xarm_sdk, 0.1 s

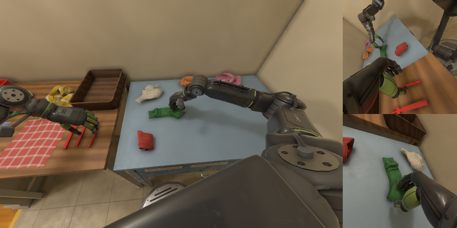R 463 -213 873, -10 -4 -99, 87 48 -11, 38, tips 15 20 124, 21 73 126, 4 73 126, -13 74 122, -28 75 109. L 455 212 933, -1 1 -100, 22 97 0, 44, tips 15 -17 124, 21 -76 126, 4 -76 125, -13 -77 122, -28 -79 109. Base. Head -22 52. Camera 92 -28 1375, 57 -23 -79, -37 -93 0
right.set_servo_cartesian([462.9, -213.3, 873.1, -173.9, -0.4, 118.6])
right.set_gripper_position(332)
right.move_thumb(14.7, 20.5, 124.2)
right.move_index(21.0, 72.8, 125.7)
right.move_middle(4.1, 73.2, 125.7)
right.move_ring(-12.9, 73.9, 121.6)
right.move_little(-27.8, 75.2, 109.5)
left.set_servo_cartesian([455.5, 212.0, 933.4, 179.8, -0.8, 167.0])
left.set_gripper_position(390)
left.move_thumb(15.1, -17.1, 124.3)
left.move_index(20.9, -76.2, 125.6)
left.move_middle(4.2, -76.0, 125.0)
left.move_ring(-12.9, -76.5, 121.8)
left.move_little(-27.8, -78.8, 109.0)
base.move(0.0, 0.0, 0.0)
head.move(-22.0, 52.1)

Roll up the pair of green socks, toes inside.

right.set_servo_cartesian([468.3, -210.7, 867.0, -174.7, -0.2, 118.5])
right.set_gripper_position(333)
right.move_thumb(14.9, 20.3, 124.2)
right.move_index(20.9, 72.9, 125.6)
right.move_middle(4.2, 73.3, 125.7)
right.move_little(-27.8, 75.4, 109.5)
left.set_servo_cartesian([455.4, 212.0, 933.4, 179.8, -0.8, 167.0])
left.set_gripper_position(392)
left.move_thumb(14.5, -17.0, 124.2)
left.move_index(20.9, -76.1, 125.7)
left.move_middle(4.3, -75.6, 125.0)
left.move_ring(-12.9, -76.6, 121.7)
base.move(0.1, -0.2, 0.0)
head.move(-21.9, 52.1)
